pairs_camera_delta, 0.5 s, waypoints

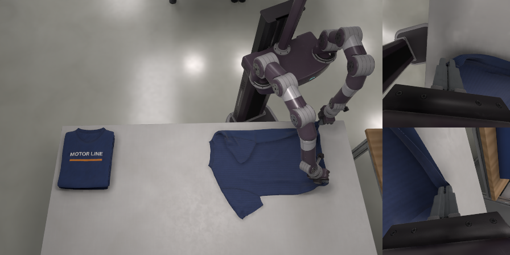R 701 274 1677, 63 41 66, 74 -5 -68, 3. L 736 -29 1815, 1 40 92, 1 92 -40, 6. Base. Camera 1732, -1 -43 -90

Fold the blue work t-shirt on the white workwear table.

R: position x=+8 y=+3 z=-9 rotation rx=+12.6 ry=+9.4 rz=+15.0 grip=+1 | L: position x=-2 y=-19 z=+2 rotation rx=-1.5 ry=-0.1 rz=+0.1 grip=-6 | base forward=+0 left=+0 turn_left=+0.0
